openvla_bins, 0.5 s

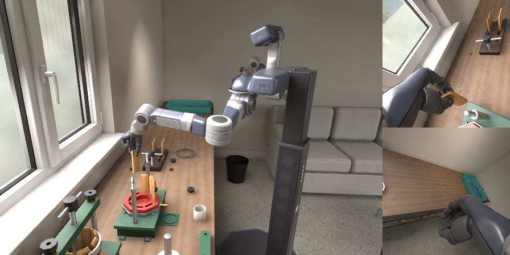R 321 -248 1827, -1 95 31, -70 -23 68, 16, tips 15 31 124, 23 63 126, 6 62 126, -10 40 66, -22 39 59. L -254 114 1180, -1 95 32, 71 24 -66, 5, tips 15 -35 125, 25 -55 126, 7 -56 125, -10 -43 56, -22 -42 51. Base. Camera 735, 1 -95 -31

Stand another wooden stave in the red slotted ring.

128 128 128 128 128 128 42 128 128 128 128 128 128 128 128 128 128 128 128 128 128 128 131 180 77 128 128 128 0 128 128 128 128 128 128 128 128 128 128 128 128 128 128 128 128 128 128
